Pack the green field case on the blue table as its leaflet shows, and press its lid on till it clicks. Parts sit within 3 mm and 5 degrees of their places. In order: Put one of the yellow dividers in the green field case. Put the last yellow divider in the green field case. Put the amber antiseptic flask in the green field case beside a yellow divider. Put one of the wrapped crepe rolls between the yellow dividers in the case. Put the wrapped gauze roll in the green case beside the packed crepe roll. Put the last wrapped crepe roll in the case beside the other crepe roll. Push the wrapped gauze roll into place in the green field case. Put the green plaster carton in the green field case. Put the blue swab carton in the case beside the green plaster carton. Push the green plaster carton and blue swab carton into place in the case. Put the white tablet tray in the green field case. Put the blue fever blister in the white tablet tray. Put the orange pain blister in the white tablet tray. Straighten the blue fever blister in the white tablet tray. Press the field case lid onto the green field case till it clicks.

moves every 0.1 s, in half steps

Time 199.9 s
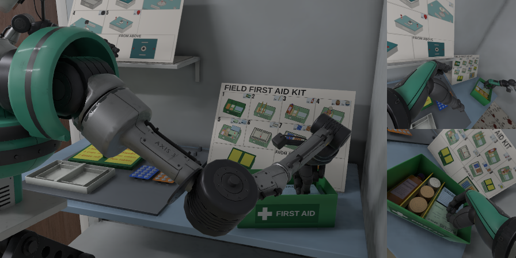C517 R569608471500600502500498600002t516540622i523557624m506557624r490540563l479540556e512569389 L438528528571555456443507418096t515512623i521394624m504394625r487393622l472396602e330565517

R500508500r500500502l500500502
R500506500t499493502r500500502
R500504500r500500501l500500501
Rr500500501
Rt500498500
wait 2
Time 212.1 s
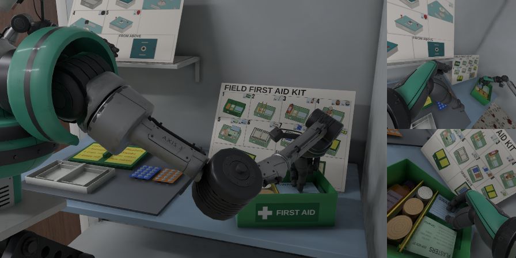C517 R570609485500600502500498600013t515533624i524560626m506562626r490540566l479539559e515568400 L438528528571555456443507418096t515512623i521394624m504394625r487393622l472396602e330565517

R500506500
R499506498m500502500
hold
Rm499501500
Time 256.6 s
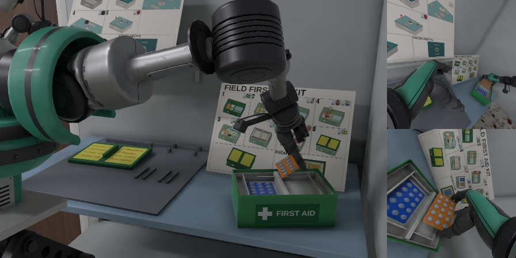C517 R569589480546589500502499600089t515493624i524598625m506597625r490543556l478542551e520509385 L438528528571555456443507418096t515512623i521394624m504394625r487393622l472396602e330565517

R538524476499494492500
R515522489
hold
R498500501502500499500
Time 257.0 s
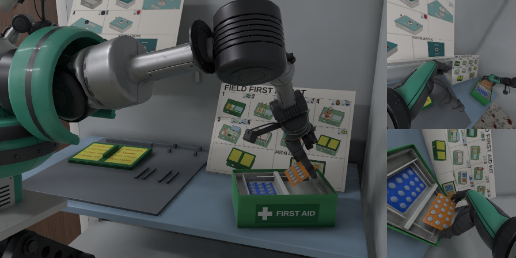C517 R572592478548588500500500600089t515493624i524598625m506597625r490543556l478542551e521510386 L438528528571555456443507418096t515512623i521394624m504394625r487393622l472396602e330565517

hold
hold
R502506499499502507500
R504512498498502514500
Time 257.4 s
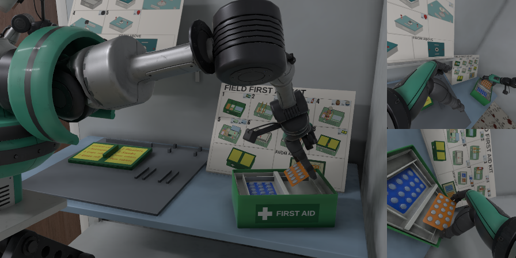C517 R572593478546589500501499600089t515493624i524598625m506597625r490543556l478542551e521510386 L438528528571555456443507418096t515512623i521394624m504394625r487393622l472396602e330565517

R504516498496504520500
R502516499497504519500
R500520500499502512500
R500522500
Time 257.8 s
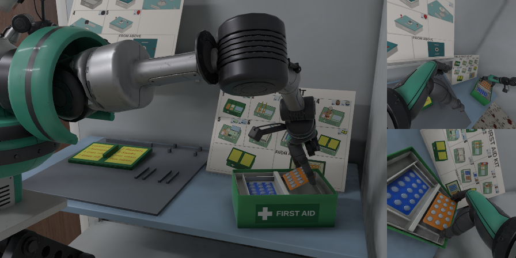C517 R572597478536593498502501600089t515493624i524598625m506597625r490543556l478542551e522514387 L438528528571555456443507418096t515512623i521394624m504394625r487393622l472396602e330565517

R500522500
R500518500
R500510500
hold
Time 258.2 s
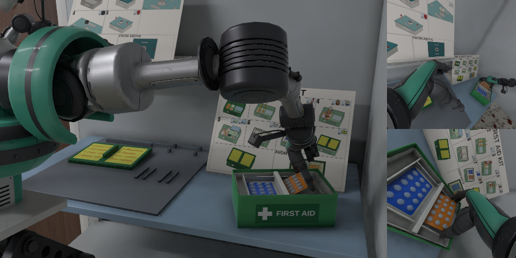C517 R572601478536593498502501600089t515493624i524598625m506597625r490543556l478542551e523517387 L438528528571555456443507418096t515512623i521394624m504394625r487393622l472396602e330565517

hold
Rt502514502m499494500
R500500500
R500504500
R502506499
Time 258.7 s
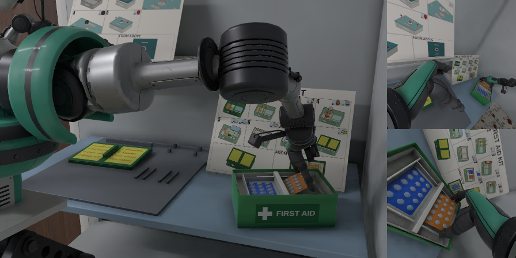C517 R572601478537593498502501600089t516493624i524598625m506597625r490543556l478542551e523517387 L438528528571555456443507418096t515512623i521394624m504394625r487393622l472396602e330565517

Rt499514502
hold
R497500499
hold
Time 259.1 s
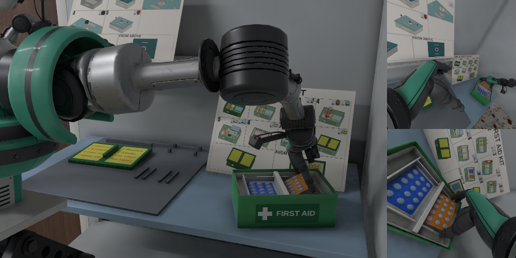C517 R572601478536593498502501600089t515493624i524598625m506597625r490543556l478542551e523518387 L438528528571555456443507418096t515512623i521394624m504394625r487393622l472396602e330565516

hold
Rt500511502i500494501m500495501
Rt500504501i500498500m500498500
Rt500499500i500501500m500501500
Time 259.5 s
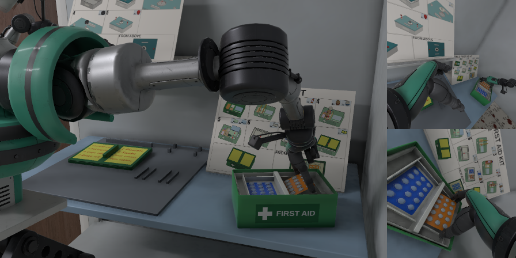C517 R572601477536593498502501600090t515492624i524598625m506597625r490543556l478542551e523517387 L438528528571555456443507418096t515512623i521394624m504394625r487393622l472396602e330565516

Rt500499500
Rt500499500i500502500m500502500
Rt500498500i500502500m500503500
Rt500496499i500505499m500507500r500499501l500499501
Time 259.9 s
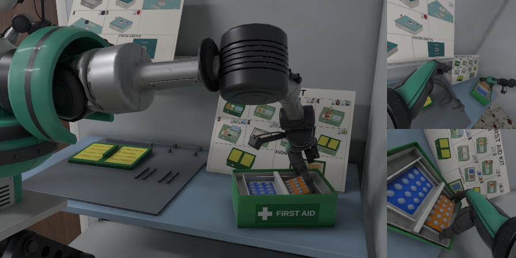C517 R572601477536593498502501600096t515489623i524601625m506600625r490543556l478542551e523517387 L438528528571555456443507418096t515512623i521394624m504394625r487393622l472396602e330565516

Rm500507500r500499502
Ri500504499r500498506l501498505
Rt501500500r500499504l501499503
Rt500501500m501501500r500497504l501499506
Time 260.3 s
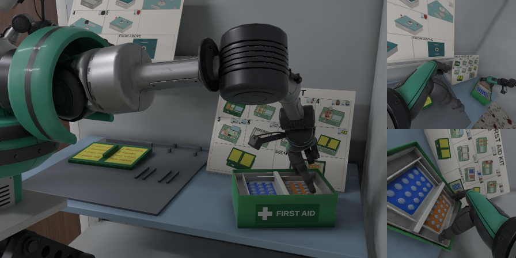C517 R572601477536593498502501600096t515487623i524606624m506606625r490541561l478540555e523517387 L438528528571555456443507418096t515512623i521394624m504394625r487393622l472396602e330565516

Rr500499505
Rl500499504
Rr500501503l500500502
Rl500500501
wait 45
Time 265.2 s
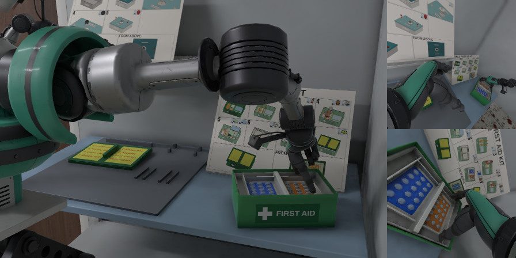C517 R572601477536593498502501600096t515488623i524606624m507607625r490540566l478539559e523517387 L438528528571555456443507418096t515512623i521394624m504394625r487393622l472396602e330565516

R500490500t500510502i500491502m500495500
R500484500499500503500t500516502i500485502m500490500
R497484497499500513500t500517501i500485501m500488500
R494490496501500526500t500512500i500489500m500488500
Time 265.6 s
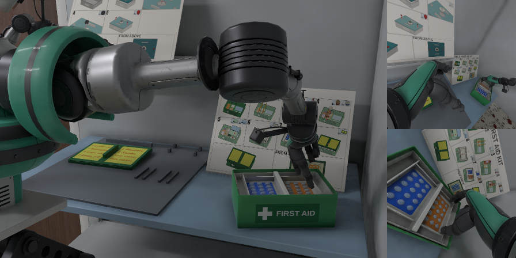C517 R572599477531595498502501600073t515504625i524590626m507596625r490540566l478539559e523517387 L438528528571555456443507418096t515512623i521394624m504394625r487393622l472396602e330565516

R491494495502500534500t500511500i500490500m500488500
R491498495503500536500t500509500i500489500m500488500
R489498496503500536500t500508500i500489500m500488500
R489496496501500532500t500504500i500496500m500488500
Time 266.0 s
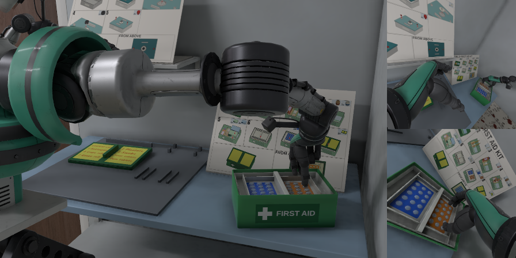C517 R569599476506600500502500600049t515515624i524577626m507581625r490540566l478539559e523523386 L438528528571555456443507418096t515512623i521394624m504394625r487393622l472396602e330565516

R492496497501500522500t500503500i500496500m500495500
R497498497500500509500t500503500m500496500
Rt500503500
Ri500497499m500497499
Ri500499500m500499500
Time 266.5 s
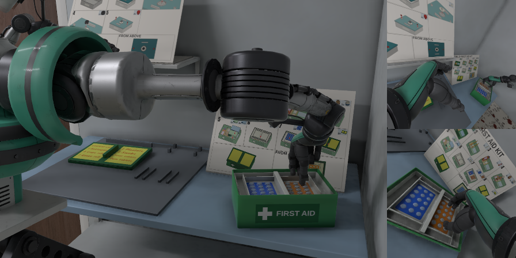C517 R568598476500600500502500600040t515518624i524574625m506574625r490540566l478539559e524525387 L438528528571555456443507418096t515512623i521394624m504394625r487393622l472396602e330565517

Rt500501500
R500500500i500501500
R500508500
R500520500
R500526500
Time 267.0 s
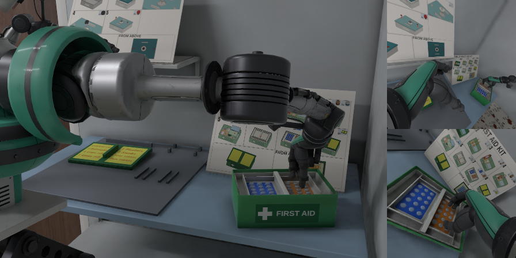C517 R568601476500600500502500600040t515519624i524574625m507574625r490540566l478539559e524526387 L438528528571555456443507418096t515512623i521394624m504394625r487393622l472396602e330565517

R500526500
R500520500
R500514500
hold
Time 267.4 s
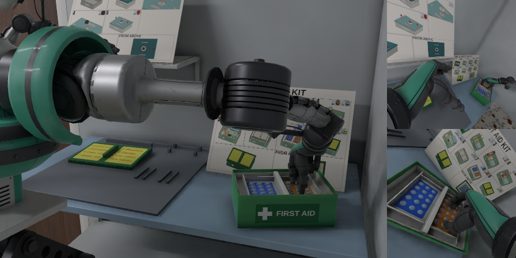C517 R568605476500600500502500600040t515519624i524574625m507574625r490540566l478539559e524529388 L438528528571555456443507418096t515512623i521394624m504394625r487393622l472396602e330565516

hold
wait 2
R503502501
hold
R503502503
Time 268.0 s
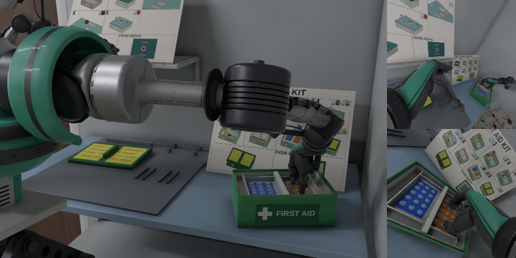C517 R568605476500600500502500600040t515519624i524574625m506574625r490540566l478539559e524529388 L438528528571555456443507418096t515512623i521394624m504394625r487393622l472396602e330565517

R503502503
R503500503
R503492501
R501484502
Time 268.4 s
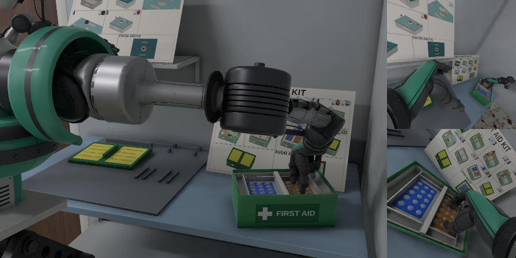C517 R568604477500600500502500600040t515519624i524574625m506574625r490540566l478539559e524530388 L438528528571555456443507418096t515512623i521394624m504394625r487393622l472396602e330565517

R501478502
R500478500
R500482500
R500486500
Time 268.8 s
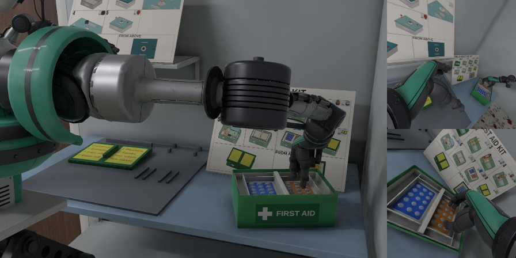C517 R569600477500600500502500600040t515519624i524574625m506574625r490540566l478539559e524528388 L438528528571555456443507418096t515512623i521394624m504394625r487393622l472396602e330565517

hold
hold
hold
R497508499
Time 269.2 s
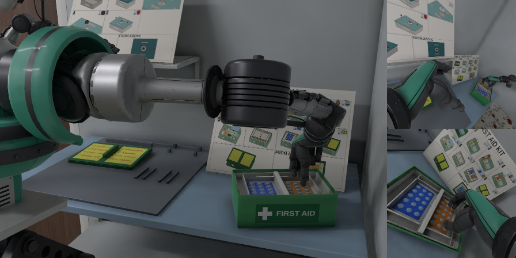C517 R569600477500600500502500600040t515519624i524574625m506574625r490540566l478539559e524528388 L438528528571555456443507418096t515512623i521394624m504394625r487393622l472396602e330565516

R495516498
R495522498
R496520500
R497518499
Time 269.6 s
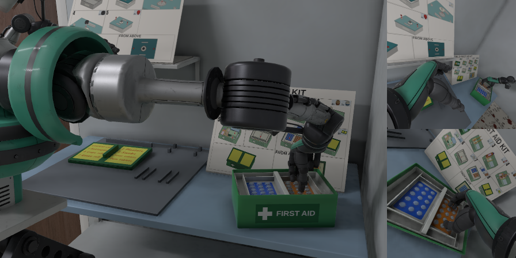C517 R568604477500600500502500600040t515519624i524574625m506574625r490540566l478539559e524529388 L438528528571555456443507418096t515512623i521394624m504394625r487393622l472396602e330565517

R497512499
R500506500
hold
hold
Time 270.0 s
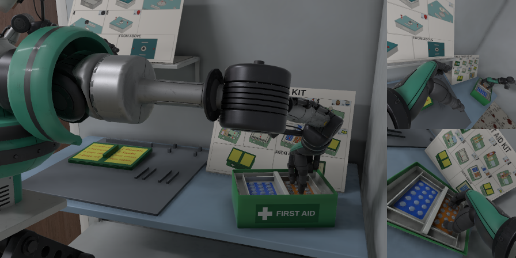C517 R568605477500600500502500600040t515519624i524574625m506574625r490540566l478539559e524530388 L438528528571555456443507418096t515512623i521394624m504394625r487393622l472396602e330565516

R503502501
R503502503
hold
R503502503
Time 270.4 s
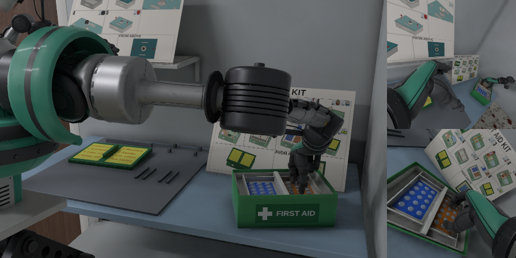C517 R568605477500600500502500600040t515519624i524574625m506574625r490540566l478539559e524530388 L438528528571555456443507418096t515512623i521394624m504394625r487393622l472396602e330565517

hold
R503502503
hold
Rt499501500
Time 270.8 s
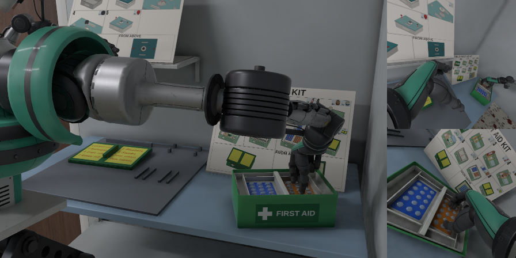C517 R569605477500600500502500600040t515519625i524574625m506574625r490540566l478539559e524531389 L438528528571555456443507418096t515512623i521394624m504394625r487393622l472396602e330565517

hold
R501494502
R500484500
R498470501
R489464500
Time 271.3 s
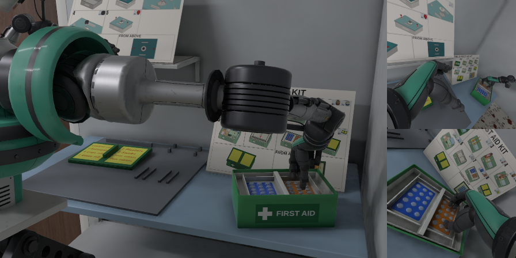C517 R568601478500600500502500600039t514520624i524574625m506574625r490540566l478539559e524530388 L438528528571555456443507418096t515512623i521394624m504394625r487393622l472396602e330565517

R468470501
R448484497t501500500
R437494497
R436498498
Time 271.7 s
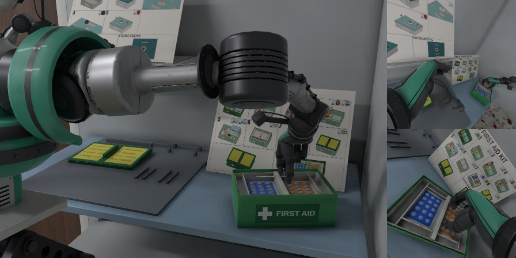C517 R558598478500600500502500600039t515520624i524574625m506574625r490540566l478539559e523519386 L438528528571555456443507418096t515512623i521394624m504394625r487393622l472396602e330565517

R434500499
R436502498
R445508500
R456516500
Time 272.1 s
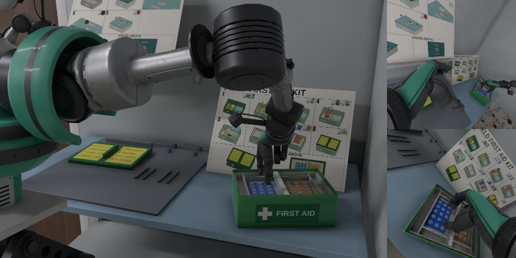C517 R546599477500600500502500600039t515520625i524574625m506574625r490540566l478539559e521511384 L438528528571555456443507418096t515512623i521394624m504394625r487393622l472396602e330565517

R474526501
R487530499
R496520500
hold
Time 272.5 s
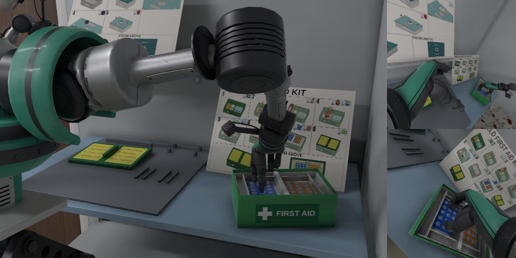C517 R544603477500600500502500600039t515520625i524574625m506574625r490540566l478539559e521512385 L438528528571555456443507418096t515512623i521394624m504394625r487393622l472396602e330565516

hold
hold
R500504500
R501508502
R500508500
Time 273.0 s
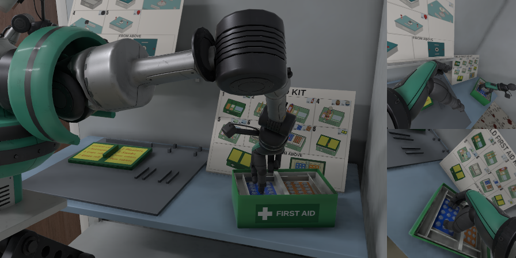C517 R544604478500600500502500600039t515520624i524574625m506574625r490540566l478539559e521513385 L438528528571555456443507418096t515512623i521394624m504394625r487393622l472396602e330565517

R500504500
hold
Rt499499500
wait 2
R502502499
R504504498
hold
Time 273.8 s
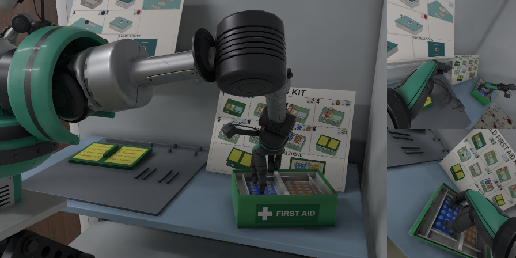C517 R544605478500600500502500600039t515520624i524574625m506574625r490540566l478539559e522514385 L438528528571555456443507418096t515512623i521394624m504394625r487393622l472396602e330565517

R504504500
Rt499499500
R506504499
hold
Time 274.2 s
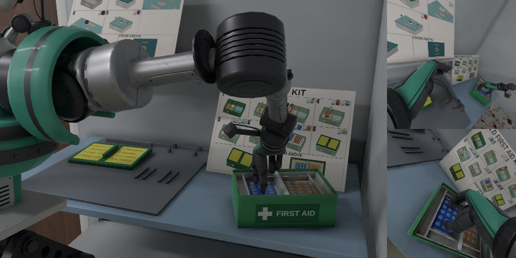C517 R544605478500600500502500600040t515519624i524574625m506574625r490540566l478539559e522514385 L438528528571555456443507418096t515512623i521394624m504394625r487393622l472396602e330565517

R504504498
Rm499501500
R502502499
R502494499
R500488500
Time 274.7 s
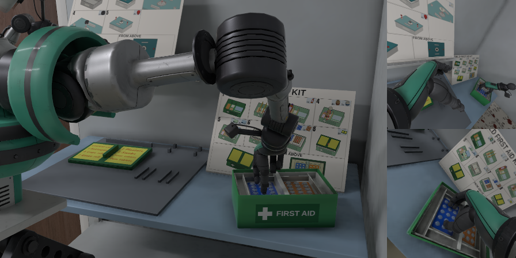C517 R545604477500600500502500600041t515519624i524574625m506575625r490540566l478539559e522514385 L438528528571555456443507418096t515512623i521394624m504394625r487393622l472396602e330565517

R500488500m501500500
hold
Rt501500500
hold
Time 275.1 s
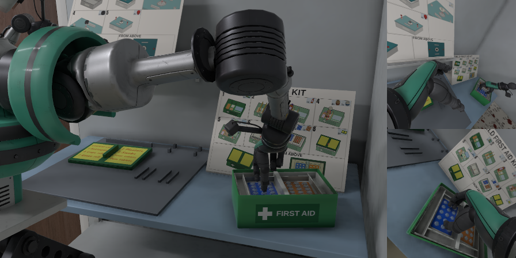C517 R545603477500600500502500600041t515519624i524574625m507575625r490540566l478539559e521513385 L438528528571555456443507418096t515512623i521394624m504394625r487393622l472396602e330565517

R500494500t500503500i500498500m500497500
R495470502500498500500t500505500i500495500m500495500
R485446511503494501500t500505500m500495500e491474495
R458450534504484500500t500504500i500495500m500495500e498492501
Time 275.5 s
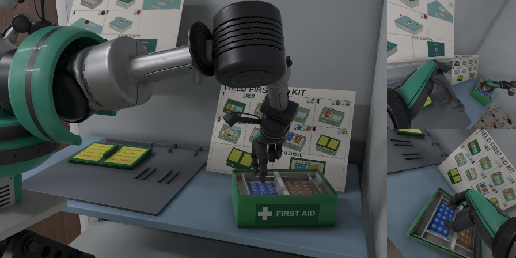C517 R543596479500600501499499600031t515523624i524570625m506570625r490540566l478539559e520510384 L438528528571555456443507418096t515512623i521394624m504394625r487393622l472396602e330565517

R428470559505472502500t500501500i500499500m500499500e511522515
R410488573507468501500t500506499i500497500m500497499r500500499l501500499e520556520
R405496576509468500500t500501500i499500500m500499500r500500501l501500500
R406498573508470499500t500504499i500498499m500497499r500500499
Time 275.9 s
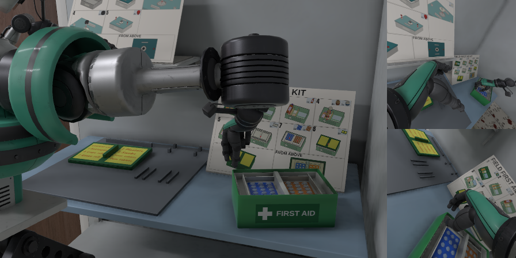C517 R525594494499600505477494597026t515527624i523568625m506567625r490540566l479539559e523520387 L438528528571555456443507418096t515512623i521394624m504394625r487393622l472396602e330565517

R409498571508470499500t500499500i500499500m500500501r500500501
R412500572509472496500i501500500
R409500576509472496500
R405504576508472494500
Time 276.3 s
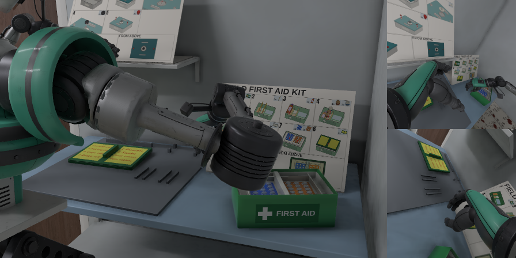C517 R507594509500599511458490590026t515526624i524567625m507567626r490540566l479539559e522553397 L438528528571555456443507418096t515512623i521394624m504394625r487393622l472396602e330565517

R404504574508472494500
R404506574508472494500
R406508573508472494500
R405510571508472494500
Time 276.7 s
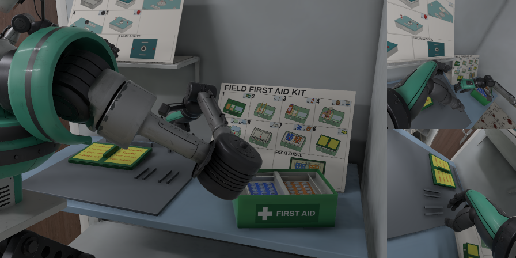C517 R487595524502599516440489579026t515526624i524567625m507567626r490540566l479539559e518566416 L438528528571555456443507418096t515512623i521394624m504394625r487393622l472396602e330565517

R407510570508474494500
R408508572507474492500
R408508572506474493500
R406510573505474491500
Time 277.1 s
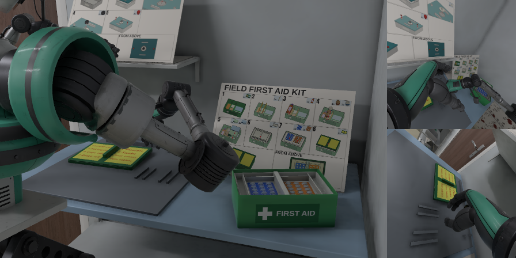C517 R468597539504598520426489566026t515526624i524567625m507567626r490540566l479539559e509572435 L438528528571555456443507418096t515512623i521394624m504394625r487393622l472396602e330565517

R406512573505474491500
R408510572505474491500
R408510572505476491500
R408510574505476491500
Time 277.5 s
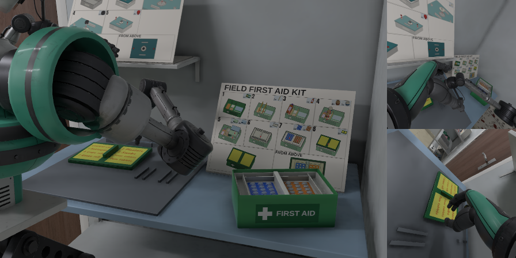C517 R449599555506597523414493551026t515526624i524567625m507567626r490540566l479539559e497571454 L438528528571555456443507418096t515512623i521394624m504394625r487393622l472396602e330565517

R408512574505474491500
R410512573503474492500
R417514568501476493500
R441526549501484493500
